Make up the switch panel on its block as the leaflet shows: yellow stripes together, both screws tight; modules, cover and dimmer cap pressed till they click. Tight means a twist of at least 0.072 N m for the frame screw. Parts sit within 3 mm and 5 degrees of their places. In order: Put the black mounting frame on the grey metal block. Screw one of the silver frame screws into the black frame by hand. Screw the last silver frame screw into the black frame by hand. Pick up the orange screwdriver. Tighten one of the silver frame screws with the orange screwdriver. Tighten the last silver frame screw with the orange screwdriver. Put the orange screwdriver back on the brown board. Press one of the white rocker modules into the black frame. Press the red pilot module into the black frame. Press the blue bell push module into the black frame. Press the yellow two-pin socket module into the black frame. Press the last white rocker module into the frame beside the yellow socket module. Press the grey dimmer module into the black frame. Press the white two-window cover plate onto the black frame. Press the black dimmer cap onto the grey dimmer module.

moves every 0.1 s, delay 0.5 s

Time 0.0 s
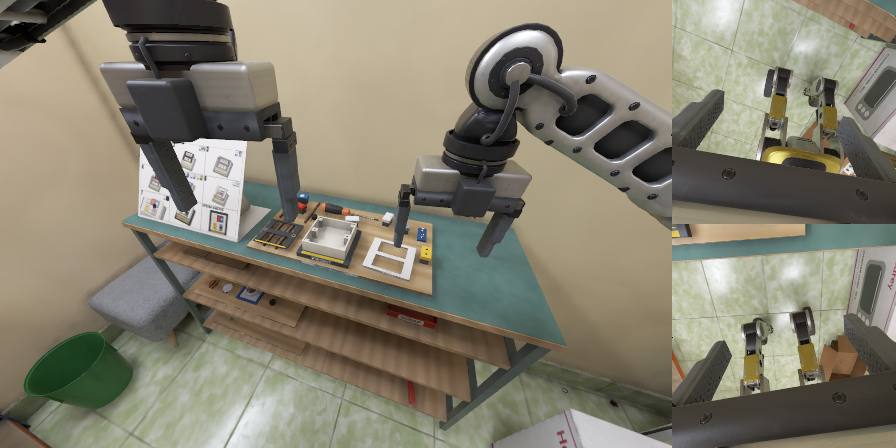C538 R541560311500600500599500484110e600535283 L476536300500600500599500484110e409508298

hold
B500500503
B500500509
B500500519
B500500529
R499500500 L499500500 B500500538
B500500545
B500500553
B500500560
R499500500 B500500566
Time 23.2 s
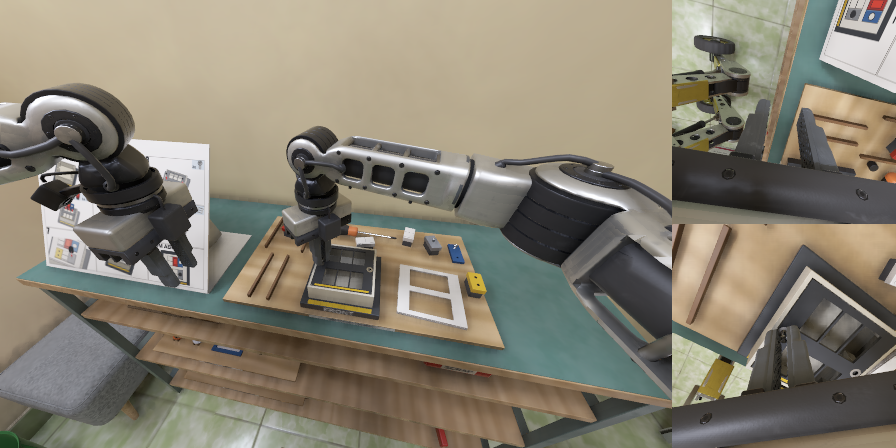C538 R495585328501600500581499558008e559534296 L442570307499600500518500598028e381527272

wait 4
R500500499500525500500
R500500499500550500500
R500500499500559500500
R500500499500560500500
R500500499500560500500
R500500499500559500500
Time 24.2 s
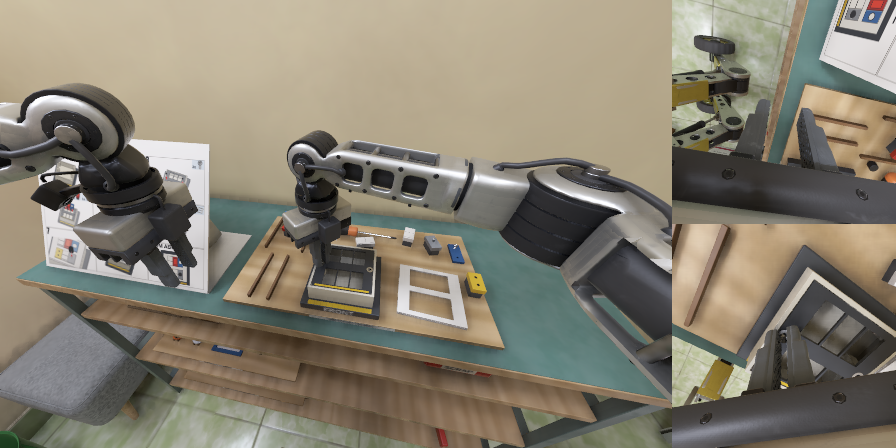C538 R495586328501600500589499546008e559534296 L442570307499600500518500598028e381527272

R500500499499559501500
R500500499500560501500
R500500499500560500500
R500500499499560500500
R500500499499560500500
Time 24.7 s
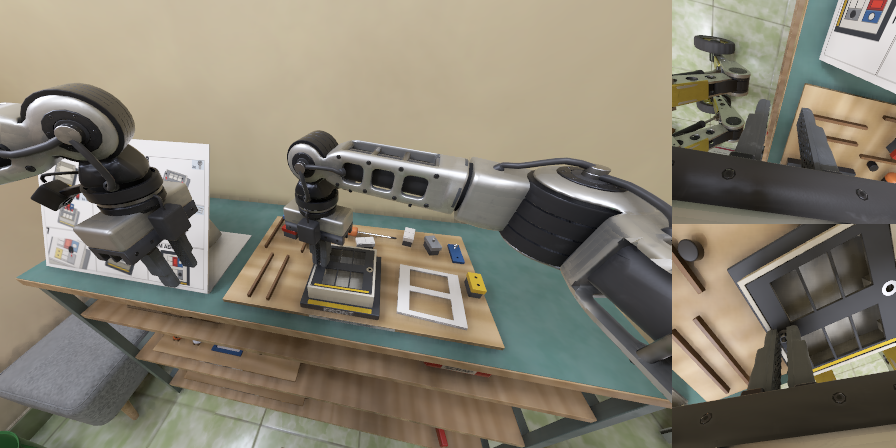C538 R495586328500600500580500440008e559534296 L442570307499600500518500598028e381527272

R500500499500559500500
R500500499500559500500
R500500500499560500500
R500500500499560500500
R500500500500560500500e500503501
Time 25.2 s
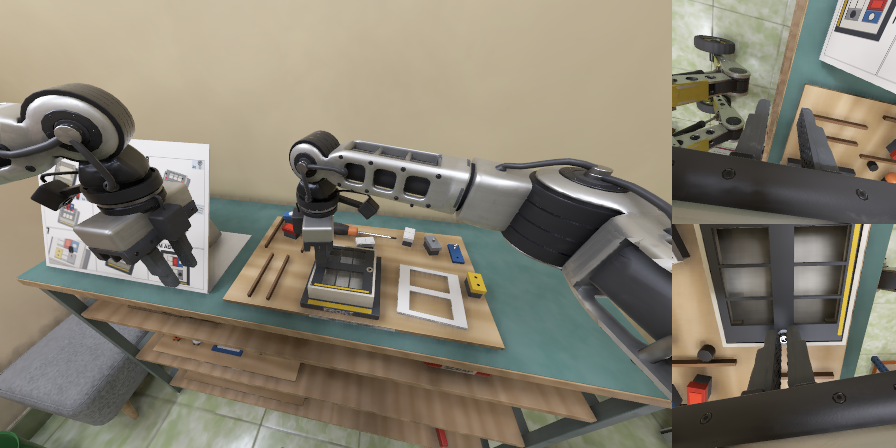C538 R495586328499600500480499402008e560534296 L442570307499600500518500598028e381527272

R500500500500560500500
R500500500500560500500
R500500500500559500500
R500500500500559500500
R500500500500560500500
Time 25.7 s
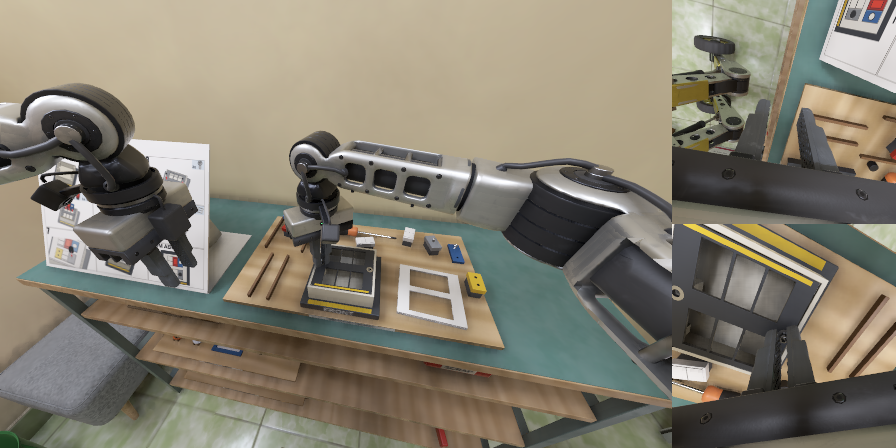C538 R495586328499600500403499475008e560534296 L442569307499600500518500598028e381527272

R500500500500560500500
R500500500499560500500
R500500500499556500500
R500500500500535500500
hold
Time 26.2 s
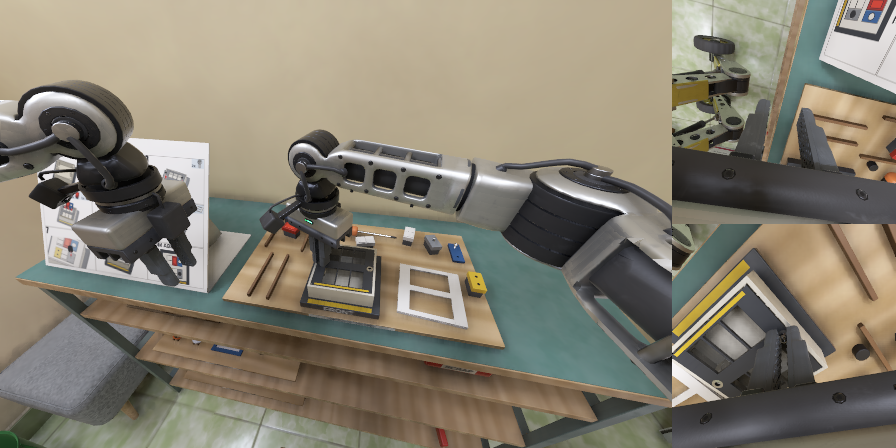C538 R495586328500600501435499576008e559534296 L442569307499600500518500598028e381527272

R500500500500502500500
hold
hold
R500500500500500500514
R500500500500500500507
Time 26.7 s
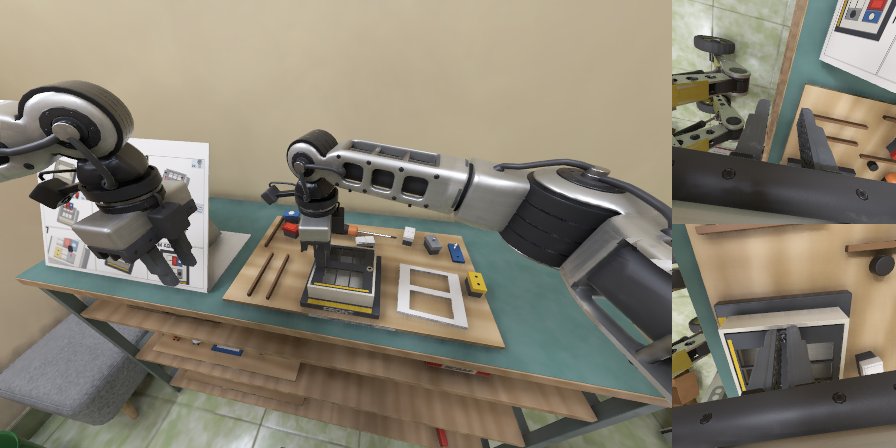C538 R495586328501600500505499600008e559534296 L442569307499600500518500598028e381527272

hold
hold
R500500500500496500500
R500501500500475500500
R500501500500452500500
R500500500500442500500
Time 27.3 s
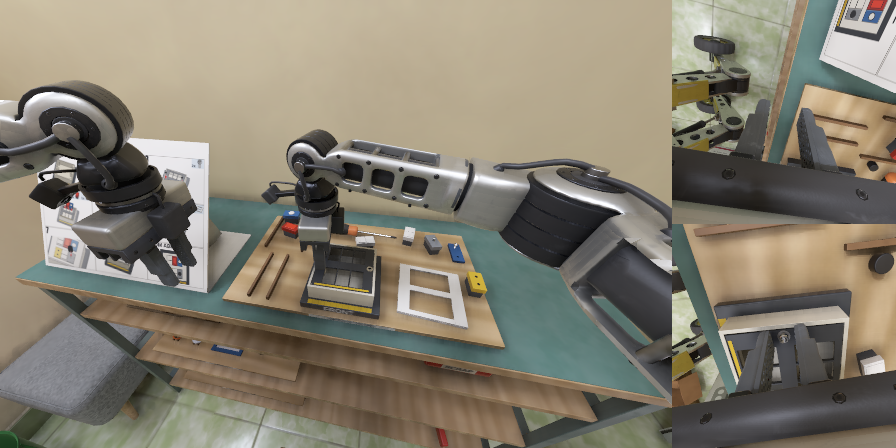C538 R495586328501600500506499600014e559534296 L442569307499600500518500598028e381527272

R500500500500441500500
R500500500500441500500
R500500500500440500500
R500500500500440500500
R500500500500440500500
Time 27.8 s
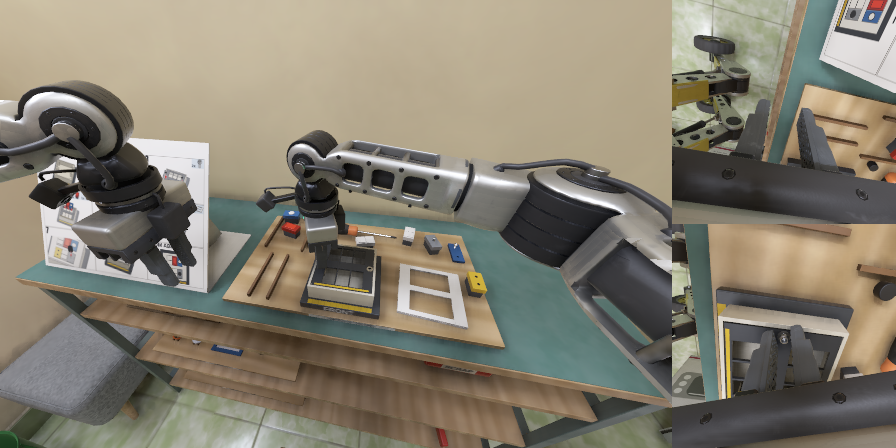C538 R495586328500600501459500591015e559534296 L442569307499600500518500598028e381527272

R500500500500440501500
R500500500500440501500
R500500500500440500500
R500500500500440500500
R500500499500441500500
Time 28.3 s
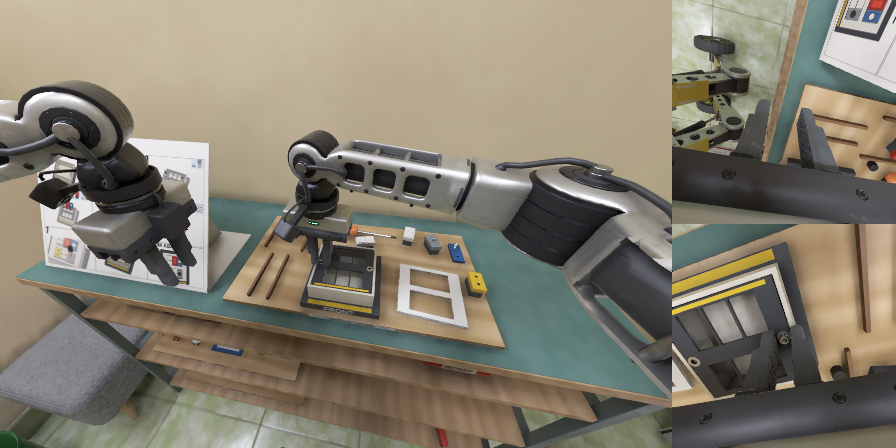C538 R495586328500600500400500503015e559534296 L442569307499600500518500598028e381527272

R500500499500441500500
R500500500500440500500
R500500500500440500500
R500500500500440500500
R500500500500440500500
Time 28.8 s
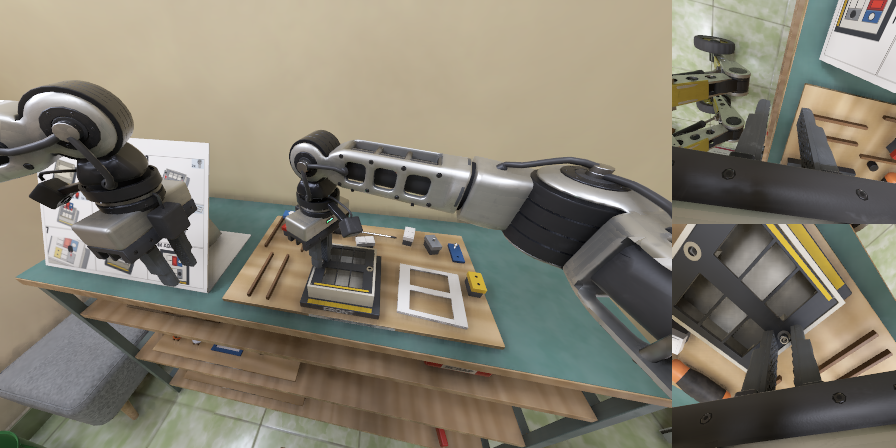C538 R495586328499600499454499411015e560534296 L442569307499600500518500598028e381527272

R500500500500440500500
R500500500500440500500
R500501500500440500500
R500501500500445500485
R500500500500466500500
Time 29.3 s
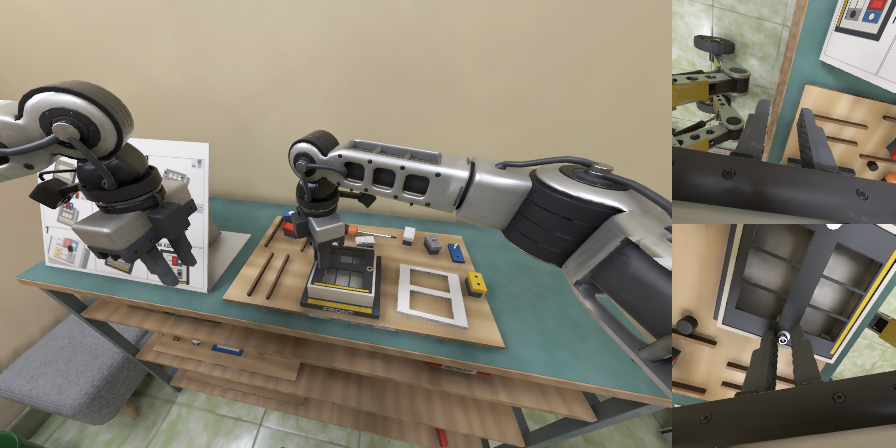C538 R495586328500600499560499420015e559534296 L442569307499600500518500598028e381527272

R500500500500487500500
hold
R500500500500504500500
R500500500500526500500
R500500500500548500500
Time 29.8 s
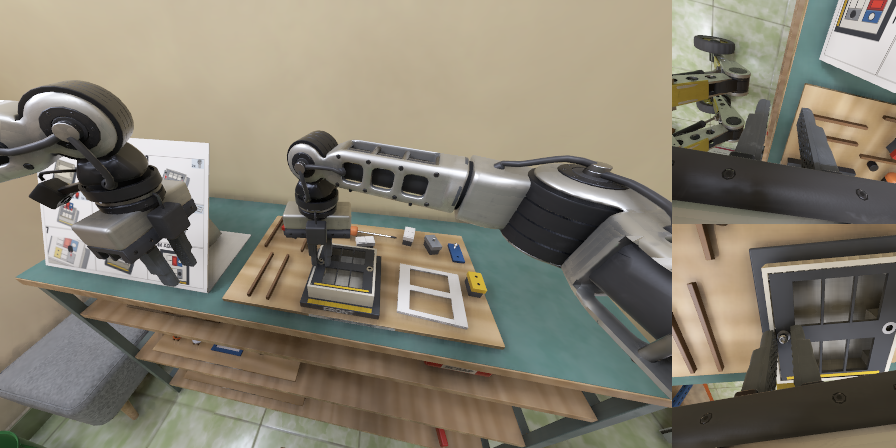C538 R495586328501600500599499512008e559533296 L442569307499600500518500598028e381527272

R500500500500558500500
R500500500500560500500
R501500500500560500500
R501500500500559500500
R501500500500560500500e502503500
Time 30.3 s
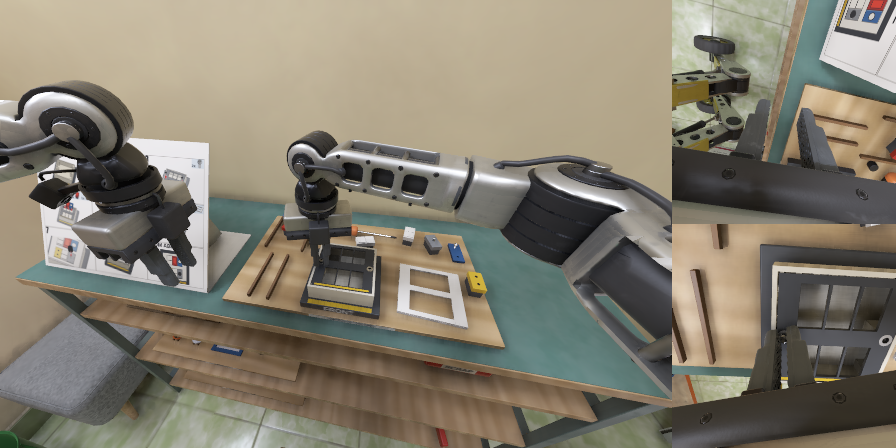C538 R495586328501600500600499492008e559533296 L442569307499600500518500598028e381527272

R501500500500560500500
R501500500500560500500
R501500500500560500500
R501500499500560500500
R501500499499560500500
